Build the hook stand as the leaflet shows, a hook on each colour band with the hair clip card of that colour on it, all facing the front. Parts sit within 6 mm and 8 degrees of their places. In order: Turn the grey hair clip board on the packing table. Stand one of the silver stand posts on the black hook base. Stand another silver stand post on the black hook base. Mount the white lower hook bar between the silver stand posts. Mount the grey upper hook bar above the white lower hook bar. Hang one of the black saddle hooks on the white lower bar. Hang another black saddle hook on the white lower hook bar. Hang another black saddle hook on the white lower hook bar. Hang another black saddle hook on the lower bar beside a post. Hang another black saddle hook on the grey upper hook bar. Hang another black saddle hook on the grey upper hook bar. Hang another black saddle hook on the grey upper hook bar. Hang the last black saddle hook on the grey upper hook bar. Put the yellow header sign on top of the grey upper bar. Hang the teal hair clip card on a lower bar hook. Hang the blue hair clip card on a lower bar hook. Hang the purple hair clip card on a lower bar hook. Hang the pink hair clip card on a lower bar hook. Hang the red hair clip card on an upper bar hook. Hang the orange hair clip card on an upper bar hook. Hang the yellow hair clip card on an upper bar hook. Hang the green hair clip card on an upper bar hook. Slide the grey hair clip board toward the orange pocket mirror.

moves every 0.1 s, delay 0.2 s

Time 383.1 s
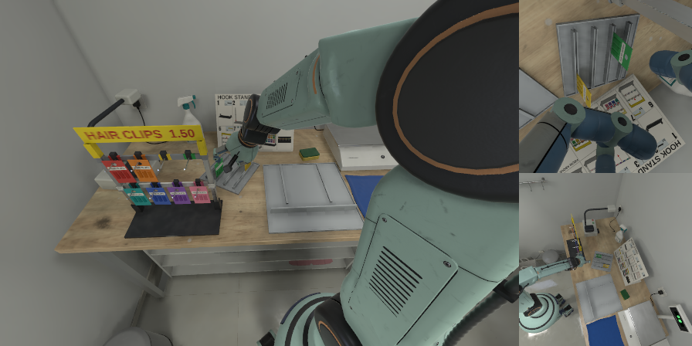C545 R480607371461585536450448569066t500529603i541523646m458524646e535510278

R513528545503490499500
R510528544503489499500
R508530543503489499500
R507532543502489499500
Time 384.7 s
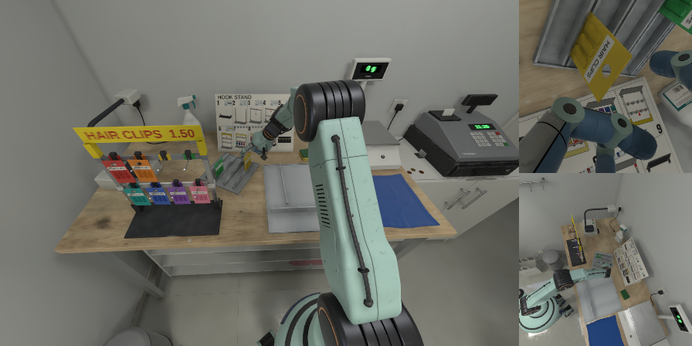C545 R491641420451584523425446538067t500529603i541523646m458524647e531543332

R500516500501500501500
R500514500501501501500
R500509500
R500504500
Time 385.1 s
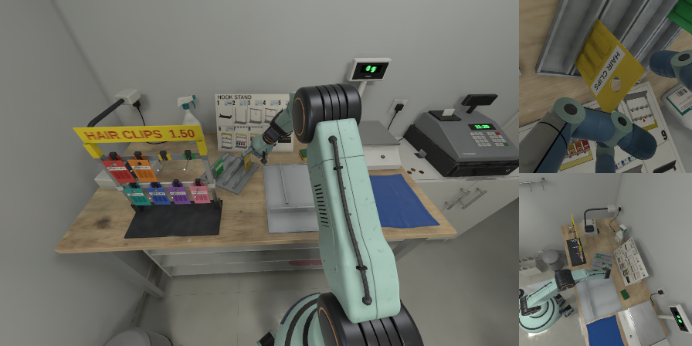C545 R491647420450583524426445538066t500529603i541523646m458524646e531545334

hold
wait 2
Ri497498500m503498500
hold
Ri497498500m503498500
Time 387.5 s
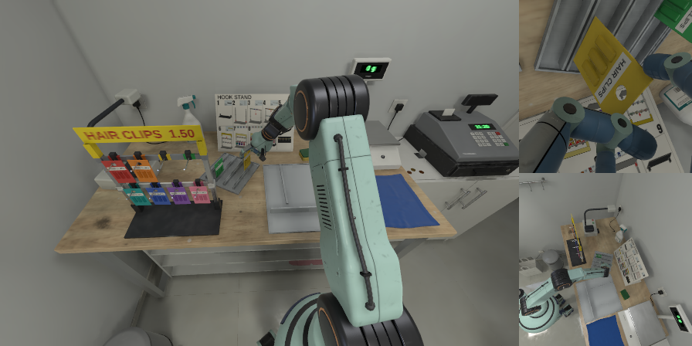C545 R490639416453585523426447542059t500529603i536521647m464521646e531540329

R492479452490509494500
R491480452490509494500
R491480451490509493500
R492479451490509493500
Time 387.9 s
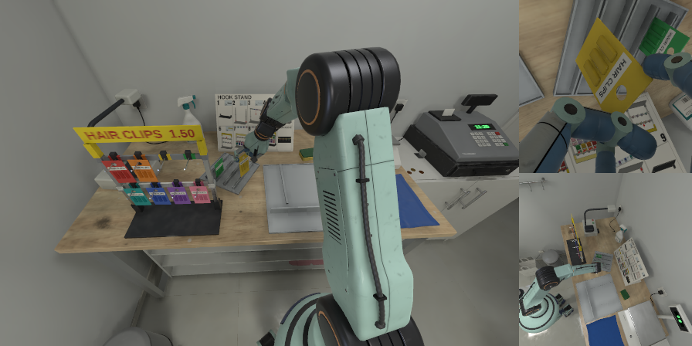C545 R487629396463591518429460557059t500529603i536521647m464521646e528527315

R491479452490509493500
R489480453492510494500
R484481454494511494500
R481482456496511494500
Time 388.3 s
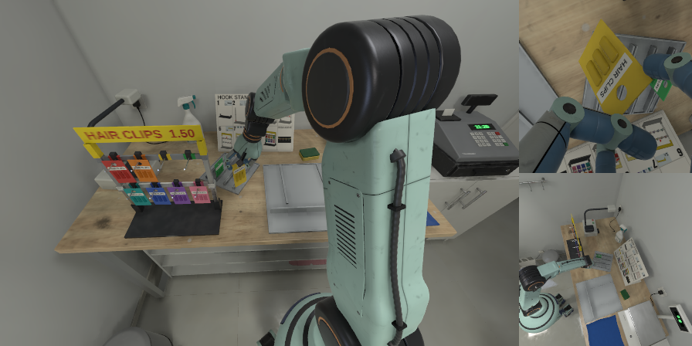C545 R484620375474596510435475571059t500529603i536521647m464521646e528518299

R477484458500511495500
R472484458503512496500
R468485460505513496500
R465485462507514497500
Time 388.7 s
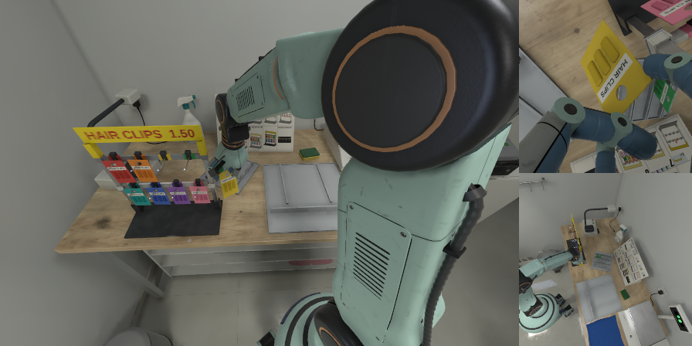C545 R473612353485598513448481583059t500529603i536521647m464521646e529512282

R464487468508514498500
R462487473508514499500
R460487481509514502500
R458488487509514504500
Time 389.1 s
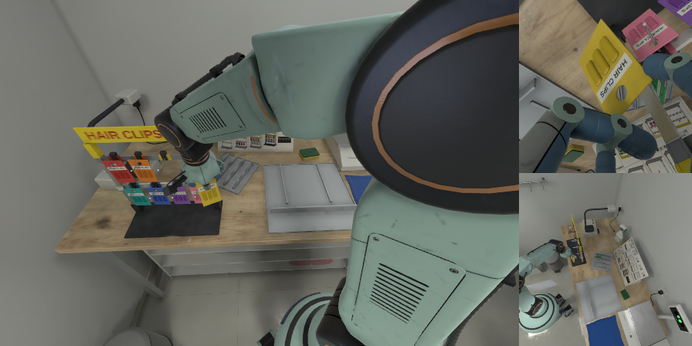C545 R460606341493596526463473589059t500529603i536521647m464521646e529511276

R457489494509514505500
R457490500509513507500
R461491504509511507500
R467492505508509506500
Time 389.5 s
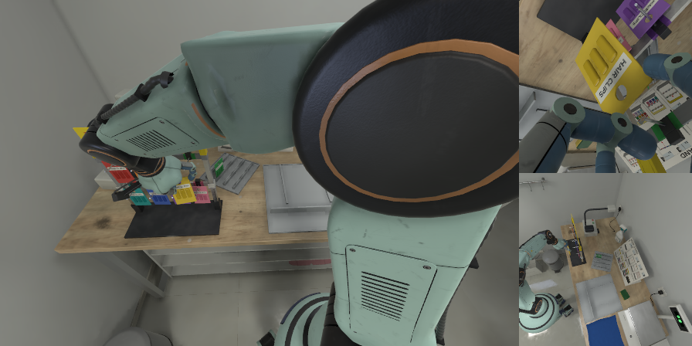C545 R441601336495591541483459590059t500529603i536521647m464521646e521513277

R477494504506506505500
R486497502504504504500
R494498501
hold
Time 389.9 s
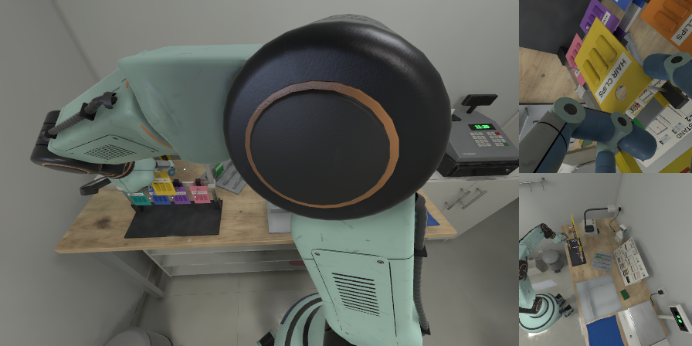C545 R429598338494586551498449586059t500528603i536521647m464521646e512516279

hold
hold
R500500502
R500500504500500501500
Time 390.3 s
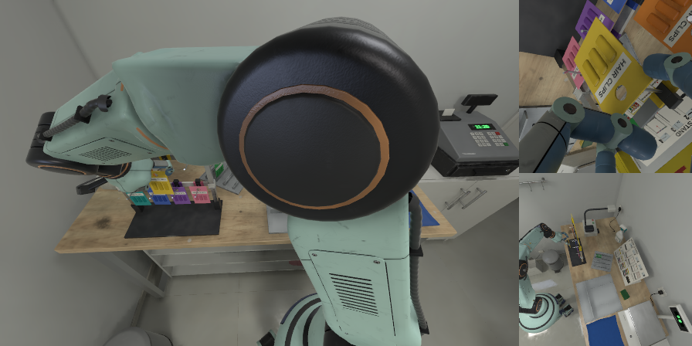C545 R428597338494585552499448586059t500529603i536521647m464521646e511516279

R500501508499500502500
R500501511499500503500
R500502512500500504500
R500503512500500504500
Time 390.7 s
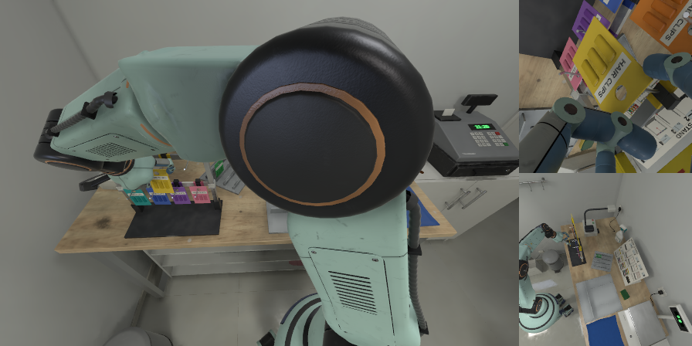C545 R428598341492586551500449586059t500529603i536521647m464521646e511516279

R499503513500500504500
R499502515500500504500
R499501517500500504500
R500499517500500503500
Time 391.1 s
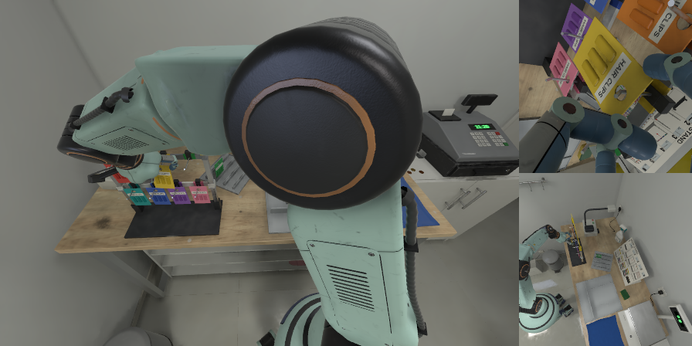C545 R427599347487585551504449586059t500529603i536521647m464521646e511516281

R499499512
R500500507500500501500
R500500503
R500499501
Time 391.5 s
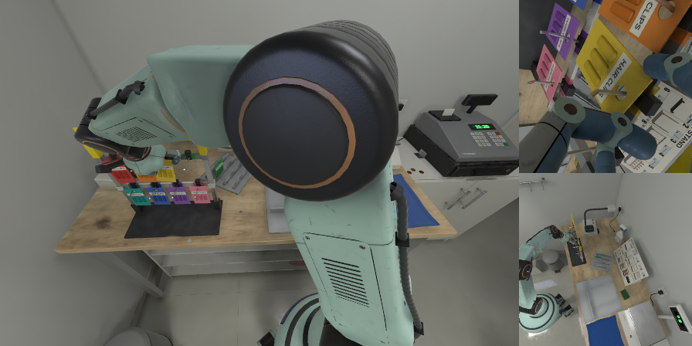C545 R427599353484585550505450586059t500529603i536521647m464521646e511517283

hold
hold
Ri503502500m496502500
Ri504502500
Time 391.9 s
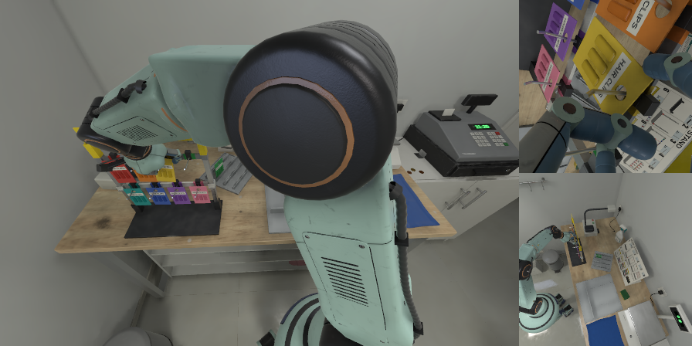C545 R427599353483585550506450586059t500529603i536521647m464521646e511517283

Rm496502500
Ri503502500m496502500
Ri501501500
hold
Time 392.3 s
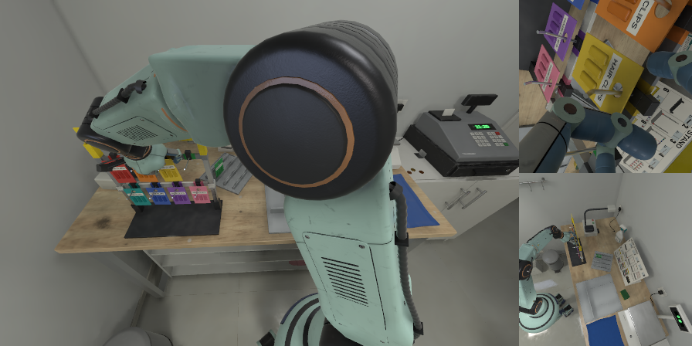C545 R427599353483585551506450586064t500529603i539522647m460523646e511517283

hold
hold
hold
hold
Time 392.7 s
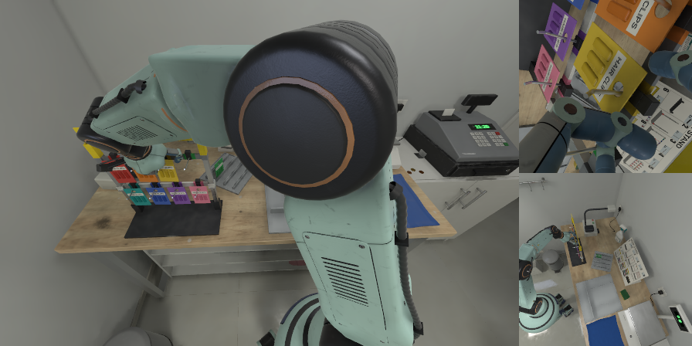C545 R427599353483585551506450586066t500528603i540523647m458524646e511517283

hold
hold
hold
hold
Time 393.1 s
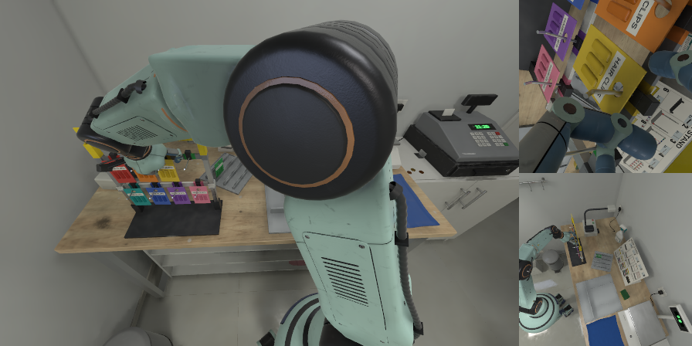C545 R427599353483585551506450586067t500529603i540523647m458524646e511517283

hold
hold
hold
hold
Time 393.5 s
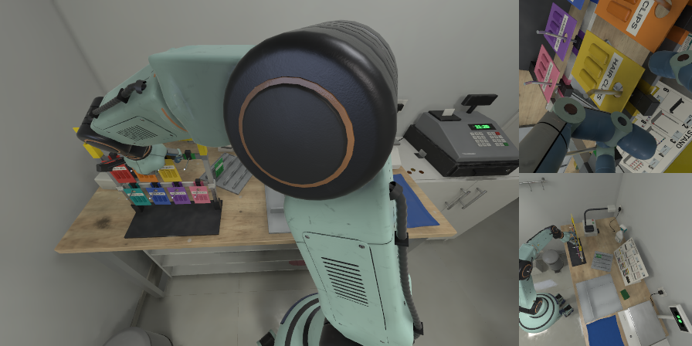C545 R427599353483585551506450586066t500529603i540523647m458524646e511517283

R500497499
R501492497
R504487494500499500500
R509484491500498500500
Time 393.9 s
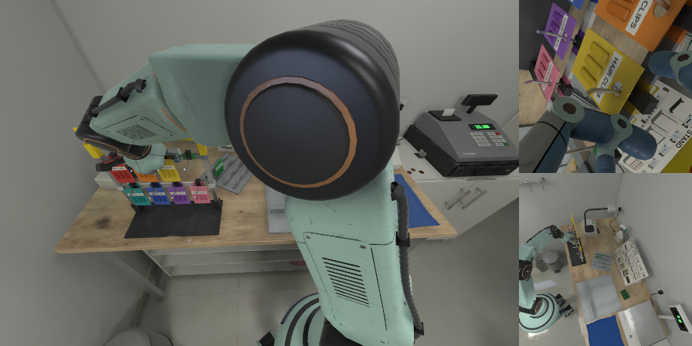C545 R427598353483585551506450586067t500529603i540523647m458524646e511517283

R521487492500495500500
R535492494500491501500
R547498496501488501500
R554502497501486501500
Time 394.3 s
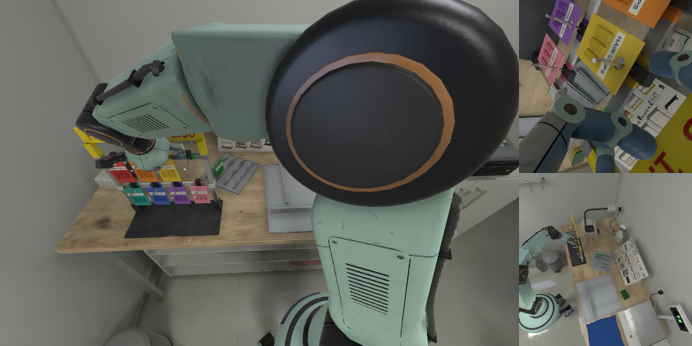C545 R434592350480584550501449586067t500529603i540523647m458524646e518514280

R554504499501486501500
R552505501501486501500
R548508507502487499500
R542511515503488498500
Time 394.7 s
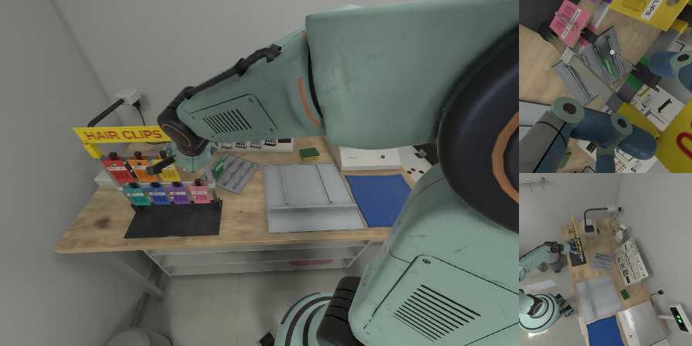C545 R456593349467583546484448584067t500529603i540523647m458524646e537509270

R534515523503488497500
R528519530504489495500
R523523538504490494500
R518525543505491494500
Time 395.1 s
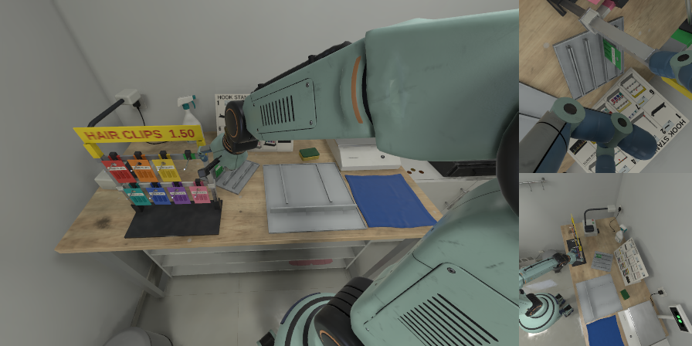C545 R473598357461582543469445577067t500529603i540523647m458524646e542508264

R511527544505491494500
R505528543505490495500
R497530541505489497500
R490530538504488498500
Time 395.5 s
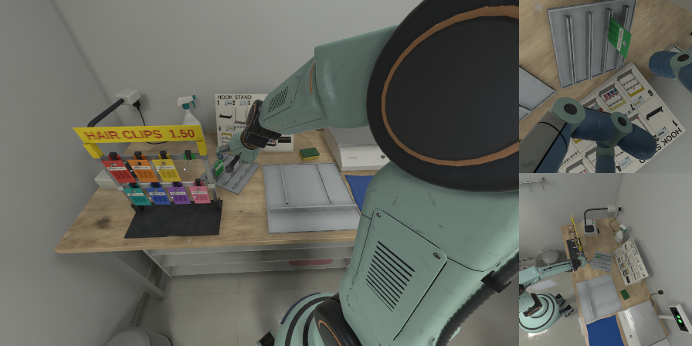C545 R480609375461582542453443568067t500528603i540523647m458524646e535510278

R482531536503487498500
R475533535502486499500
R470534534501485500500
R469533532501485501500
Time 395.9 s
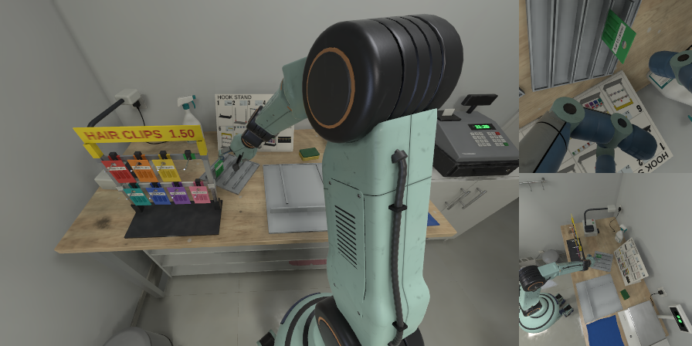C545 R475623392456582538440442556067t500529603i540523647m458524646e528518299

R471530529501486501500
R475524524501488501500
R482517516501491501500
R488511509501495501500
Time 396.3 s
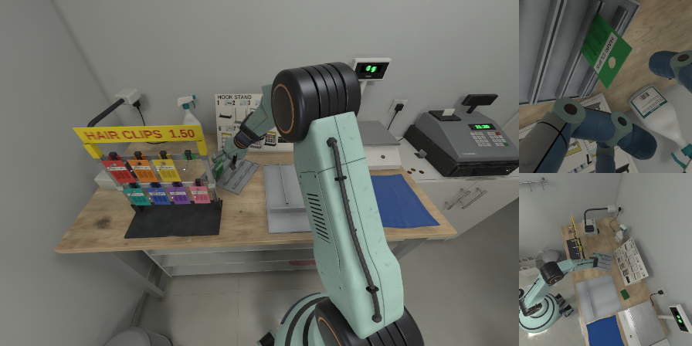C545 R463637405449581528430442542067t500529603i540523647m458524646e521533319

hold
R497501500
R499500500
hold
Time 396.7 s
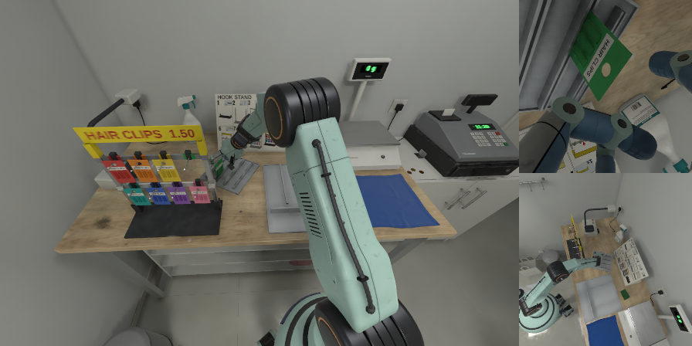C545 R459641409447581526428441537067t500529603i540523647m458524646e518540326

hold
R500503500
R499507500
R499513500
R500516500
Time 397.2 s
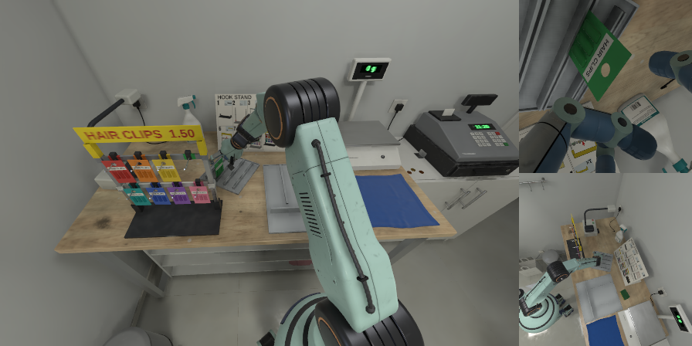C545 R459642409446580526428441537067t500529603i540523647m458524646e518540326

R500513500
R500509500
hold
R500501500
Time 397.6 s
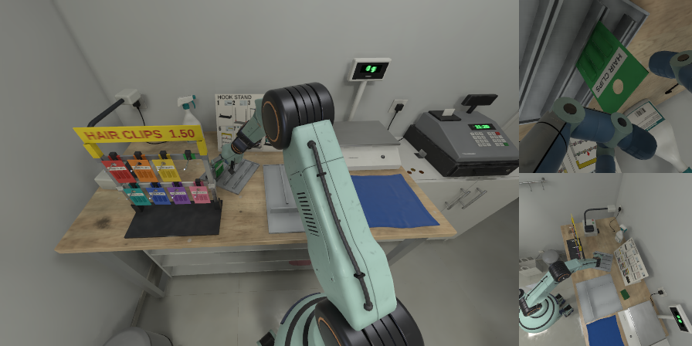C545 R459647409447580526428441537067t500528603i540523647m458524646e517543328

hold
hold
Ri497498500m504498500
hold
Ri497498500
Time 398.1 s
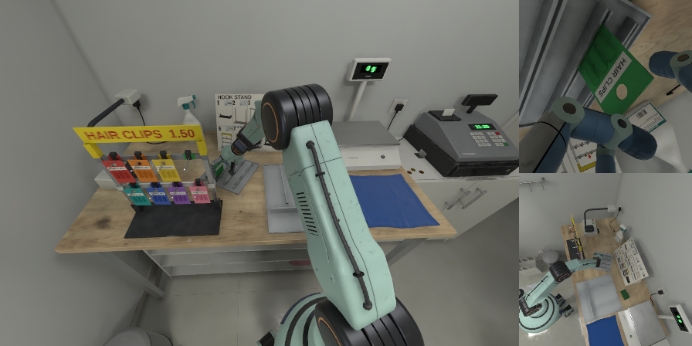C545 R459648409447580526428441537066t500529603i540523647m458524646e517543328

Ri497498500m503498500
Ri497498500m503498500
Ri497498500
Ri497499500m503499500
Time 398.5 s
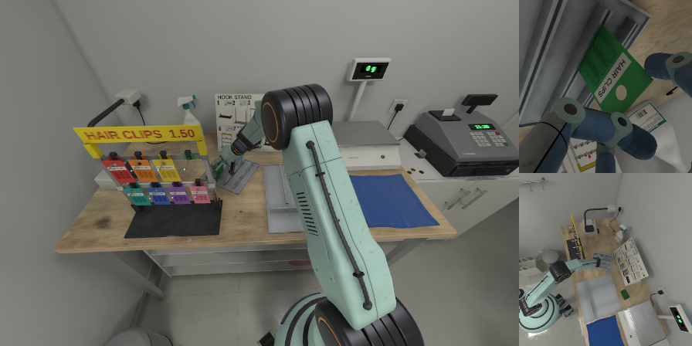C545 R459648409446580526428441537060t500529603i536520647m462521647e517543328

Ri496499500m503499500
Rm504499500
Ri495499500
Rm505499499
Ri495500499
hold
R500497500
R500493500
R501485499
R502479497500501499500
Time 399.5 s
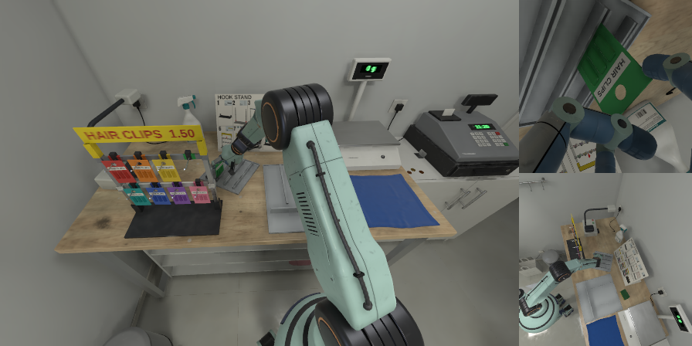C545 R459647409446580526428441537059t500529603i536521647m463521646e517543328

R507476489497503498500
R512475480495505497500
R518474472493508495500
R522474465490510494500
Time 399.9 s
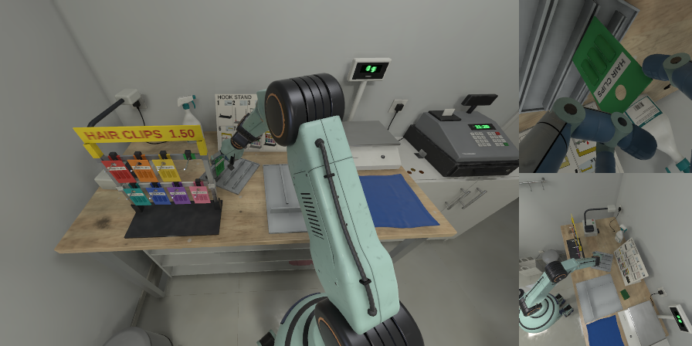C545 R461638405449582525429443541059t500529603i536521647m463521646e518538324

R524474463490510494500
R525475463490510494500
R524474461489511493500
R523474461489511493500
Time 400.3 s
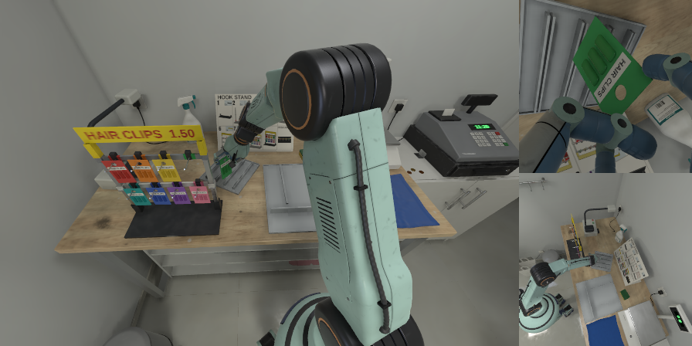C545 R472626388460589520432456559059t500528603i536521647m463521646e524523306

R517476462491511494500
R510477461493512494500
R501480460496513494500
R493481459499514494500
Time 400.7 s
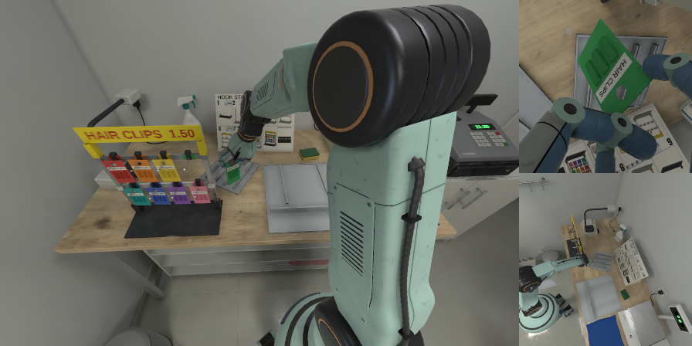C545 R480616373470594515440469573059t500529603i536521647m463521646e528516295

R484483459502514494500
R477485459504515494500
R472486462505516496500
R470487467506516498500
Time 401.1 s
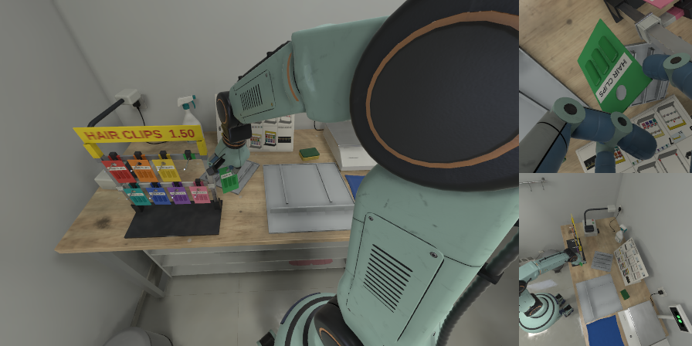C545 R476608356482596521454473584059t500528603i536521647m463521646e532511279

R469489473507515500500
R469490479508514501500
R469490486508514503500
R469491491509514505500
